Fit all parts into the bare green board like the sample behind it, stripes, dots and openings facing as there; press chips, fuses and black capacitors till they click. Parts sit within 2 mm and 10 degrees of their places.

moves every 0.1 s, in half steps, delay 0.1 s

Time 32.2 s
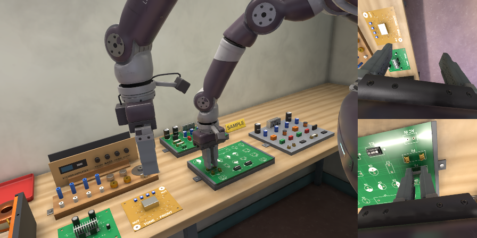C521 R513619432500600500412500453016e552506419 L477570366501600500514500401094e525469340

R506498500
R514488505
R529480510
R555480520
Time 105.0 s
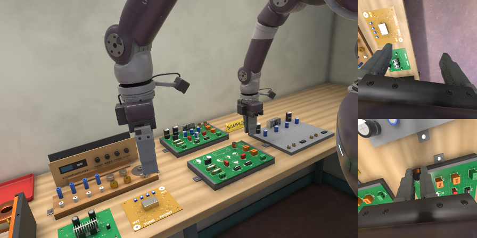C521 R554613473500600500540500408015e578496444 L477570367501600500514500401094e525469339

R471526487
R491520495
R499510499
hold
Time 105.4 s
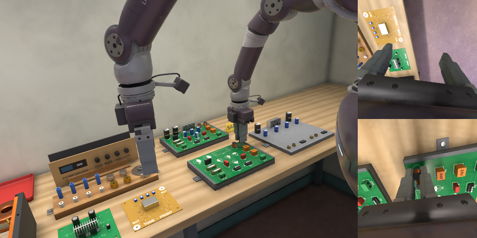C521 R547618470500600499546499411015e572501444 L477570367501600500514500401094e525469339

R501498499
hold
hold
R501500499
R501502499
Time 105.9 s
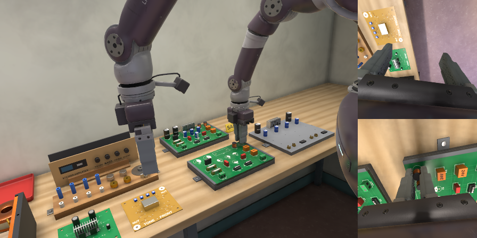C521 R546618470500600499546500411015e572502444 L477570366501600500514500401094e525469339

R501504499
R501504499
R501506499
R501506499
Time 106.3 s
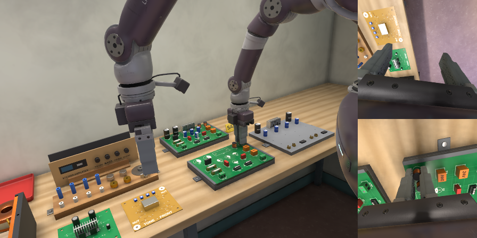C521 R546620470500600499546500411015e572503444 L477570366501600500514500401094e525469339

hold
hold
hold
R501498499500500500510
R501498499500500500508
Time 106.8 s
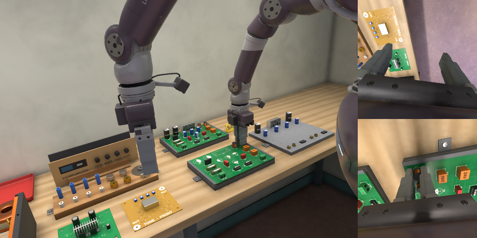C521 R546620470500600499546500411015e572503444 L477570366501600500514500401094e525469339

hold
hold
R501490499
R501472499
R513464506
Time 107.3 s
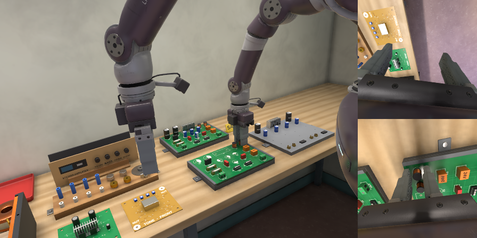C521 R547619470500600499546500411024e572501444 L477570367501600500514500401094e525469339

R535468521
R563480535500500500504
R583488549
R593496555
